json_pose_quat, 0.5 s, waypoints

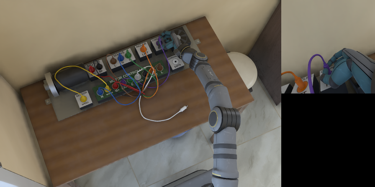R 750 -97 66, 51 75 -43, 84 -55 3, 2, tips 16 28 90, 16 49 91, 6 38 53. Base. Camera 90 265 1424, 32 -13 -94, -41 -91 -1
{"arm": {"position": [0.750, -0.097, 0.066], "rotation": [0.242, -0.739, -0.410, -0.476], "gripper": 0.002, "thumb": [0.016, 0.028, 0.090], "index": [0.016, 0.049, 0.091], "middle": [0.006, 0.038, 0.053]}, "base": [0.000, 0.000, 0.000]}

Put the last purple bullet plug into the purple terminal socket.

{"arm": {"position": [0.748, -0.098, 0.057], "rotation": [0.204, -0.727, -0.431, -0.493], "gripper": 0.000, "thumb": [0.018, 0.051, 0.075], "index": [0.021, 0.028, 0.074]}}
